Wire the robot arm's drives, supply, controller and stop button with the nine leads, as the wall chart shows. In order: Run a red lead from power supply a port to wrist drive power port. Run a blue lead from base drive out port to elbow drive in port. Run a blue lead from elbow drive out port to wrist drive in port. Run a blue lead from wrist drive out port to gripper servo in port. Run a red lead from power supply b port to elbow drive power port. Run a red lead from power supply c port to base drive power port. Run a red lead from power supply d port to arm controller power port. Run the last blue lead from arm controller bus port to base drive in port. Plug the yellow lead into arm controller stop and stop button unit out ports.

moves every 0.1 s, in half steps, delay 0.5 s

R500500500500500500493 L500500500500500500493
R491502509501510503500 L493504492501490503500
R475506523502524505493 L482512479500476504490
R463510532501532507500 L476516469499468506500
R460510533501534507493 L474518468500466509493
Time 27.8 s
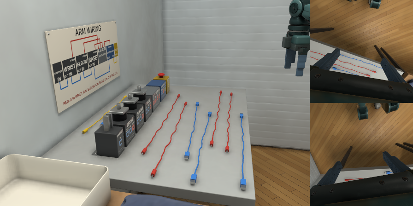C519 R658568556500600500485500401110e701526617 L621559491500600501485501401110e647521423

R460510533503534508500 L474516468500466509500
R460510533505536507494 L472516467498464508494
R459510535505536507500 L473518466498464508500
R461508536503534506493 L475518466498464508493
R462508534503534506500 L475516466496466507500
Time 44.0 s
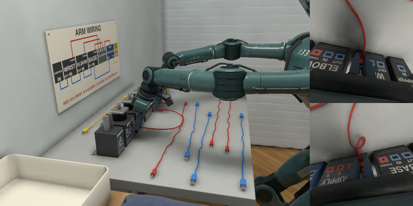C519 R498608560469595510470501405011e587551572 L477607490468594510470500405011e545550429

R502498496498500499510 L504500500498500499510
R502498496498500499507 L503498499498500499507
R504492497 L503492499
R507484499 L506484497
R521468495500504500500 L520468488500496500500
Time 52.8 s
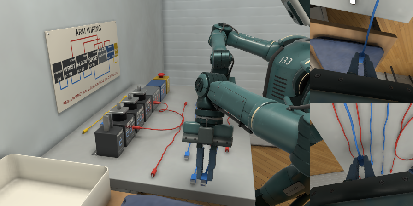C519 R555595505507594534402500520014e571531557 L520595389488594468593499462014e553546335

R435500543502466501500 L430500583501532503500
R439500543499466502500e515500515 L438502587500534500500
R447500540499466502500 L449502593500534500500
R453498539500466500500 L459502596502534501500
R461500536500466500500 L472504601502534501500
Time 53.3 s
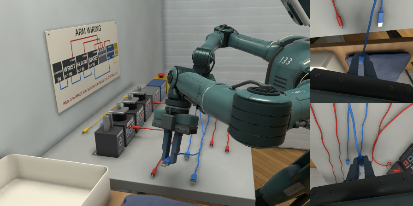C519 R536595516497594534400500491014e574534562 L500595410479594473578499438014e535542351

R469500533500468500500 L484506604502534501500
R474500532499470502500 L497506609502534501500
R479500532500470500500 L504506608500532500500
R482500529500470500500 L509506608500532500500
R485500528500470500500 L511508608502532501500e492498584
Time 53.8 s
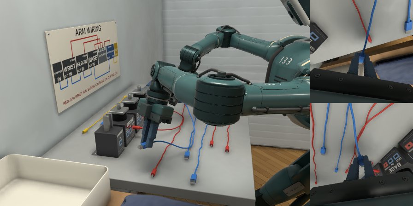C519 R522595527487594532408500461014e578534565 L486595435472594481556500417014e523541371

R487500529499470502500 L514508607502532501500
R489500530499470502500 L514506607502532501500
R489500530500468500500 L513506608502532501500
R488500528502468501500 L511508608500530500500
R489500526500472500500 L512508606500530500500
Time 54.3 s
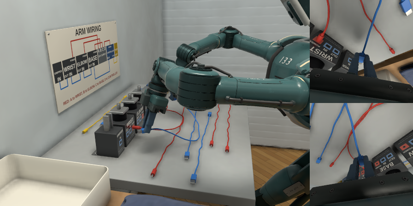C519 R516595536478594526422500437014e583536570 L487597464468594490528499404014e518541393

R492500525500474500500 L512508601502530501500
R492500520500472500500 L506514580502530501500
R492502516500472500500 L501524555502528501500
R494502508500472500500 L494534529502526501500
R496504503500474500500 L491540513500524500500
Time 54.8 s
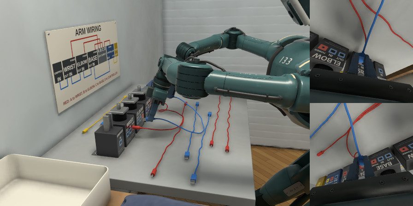C519 R513595544471594519444500417014e590538575 L490599492466594499500499400014e519543416

R498502499500484500500 L494528503500516500500
hold
R500500500
hold
hold
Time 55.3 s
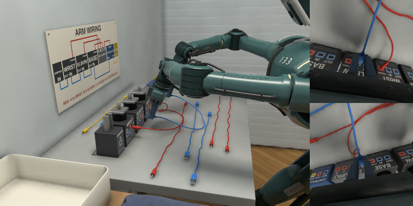C519 R511596548468594511466500406014e594540578 L491605508467594509474500403014e523547430

hold
L490500502
L481500506502500501500
L481500506
L485500503
L487498504
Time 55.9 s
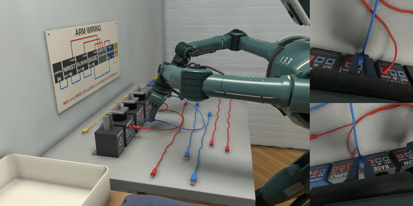C519 R511596548467594510471500404014e594541578 L491608509467594511469500405014e523549429

L484498505
L484498505
L479498505
L478496507
L476496508
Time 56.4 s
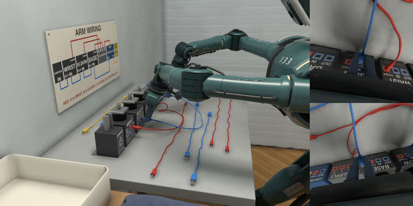C519 R511596548467594510471500404014e594541578 L486607510467594511470501405014e524550431

L477496506
hold
hold
L493498501
L503502499
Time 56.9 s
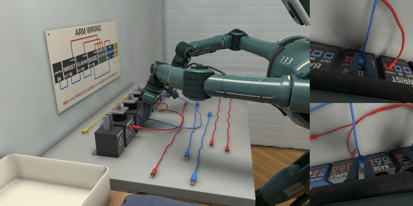C519 R511596548467594510471500404014e594541578 L484607511469594511470500405014e525550434

L505502498
hold
hold
L503500499500500500510
L503500499500500500507
L501496498
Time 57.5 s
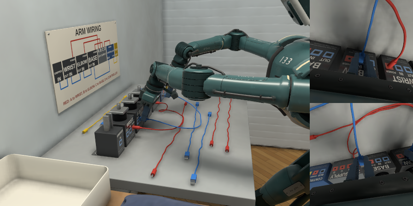C519 R511596548467594510471500404014e594541578 L484607511467594511470501405014e524550433

L503490499
R498500499 L512472495
R497502494 L519456485500496500500
R483508473 L522456457500486500500
R469514452e457496475 L521464430499476497500
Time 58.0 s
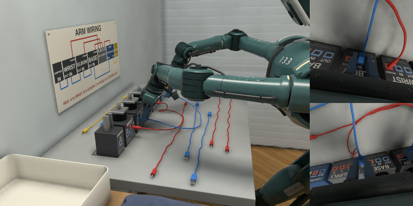C519 R511596548467594510471500404014e594541578 L484607511466593512469501405021e524550432

R460518438e444494464 L519470411499468497500
R458520438 L520474406500466500500
R461524446 L518480417500466500500
R466528457 L511486431498466499500
R475534474 L504492453498466499500
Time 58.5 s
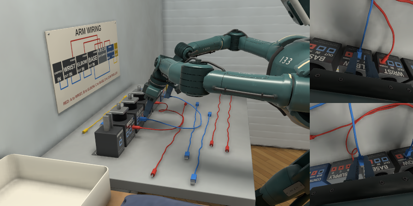C519 R508597544467594510471500404014e589540575 L488599504465593509476501403021e521543423

R482538486 L500498470498470499500
R491526495 L498500487500480500500
L499500497500492500500
R500498500
hold
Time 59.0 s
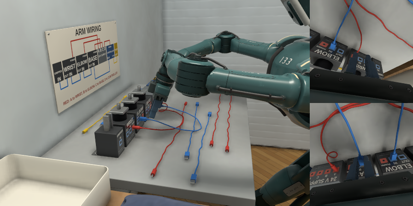C519 R499603531467594510471500404014e578542567 L492593485464593500503501400021e519539410

hold
hold
R490500502
R482500504499500502500
R482500504
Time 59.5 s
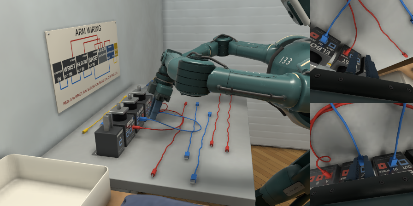C519 R496608529467594510471500404014e576544565 L492593481465593494518501402021e519539409

R486500506
R486500506
R484500505
R482496504
R479496505
R478496507
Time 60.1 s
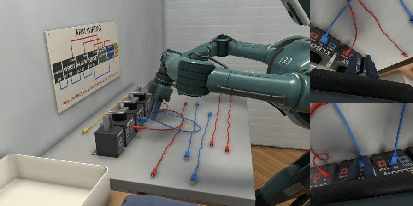C519 R494608530466594510471499404014e574545564 L492593481465593494518501402021e519539409

R474494507
R478494507
hold
hold
R493498501
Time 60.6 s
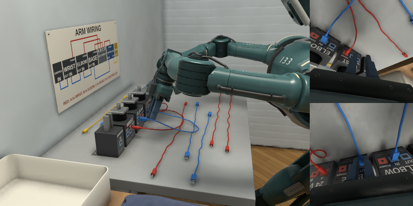C519 R491608531468594509470500404014e572545562 L492593481465593494518501402021e519539409

R503500499
R504500497
hold
hold
R503498499500498500510 L509502491500492500500
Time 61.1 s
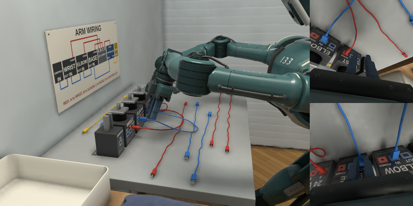C519 R490608532469595509471500404014e572545562 L492593481465593494518501402021e519539409

R501498498500498500507 L516504482500482500500
R503494499 L521504477500478500500
R504488500 L521504477500478500500
R517472502500504500500 L521506477500478500500
R529456504500510500500 L523506478500478500500
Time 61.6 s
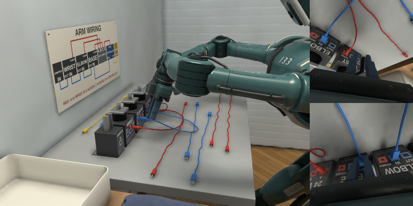C519 R490608532466594510471499404014e573545563 L492593481465593494518501402021e518539409

R540464519500520500500 L523506478498478499500
R546484533500530500500 L520506479498478499500
R548498541501536498500 L520506479500478500500
R550500542501536498500 L523504478501478498503
R550500542500536500500 L523504478501478498500
